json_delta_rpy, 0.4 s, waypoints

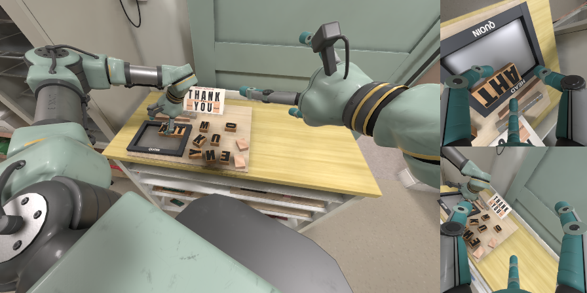R 413 81 379, 60 74 -29, 78 -63 0, 142, tips 0 -82 147, 71 41 147, -71 41 147. L 410 493 95, -15 49 -86, -39 77 51, 78, tips 0 46 147, 40 -23 147, -41 -24 146. Base. Camera 91 40 545, 55 32 -77, 50 -87 0

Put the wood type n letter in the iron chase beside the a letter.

{"right": {"position": {"x": 0.5, "y": -0.3, "z": -0.3}}, "left": {"position": {"x": -5.9, "y": -109.0, "z": 5.2}, "rotation": {"roll": -2.0, "pitch": 1.2, "yaw": 6.6}, "thumb": {"thumb_x": 0.0, "thumb_y": 0.2, "thumb_z": 0.0}, "index": {"index_x": -0.5, "index_y": -0.6, "index_z": 0.1}, "middle": {"middle_x": -0.1, "middle_y": 0.0, "middle_z": -0.1}}, "base": {"forward": 0.0, "left": -0.2, "turn_left": 0.0}}
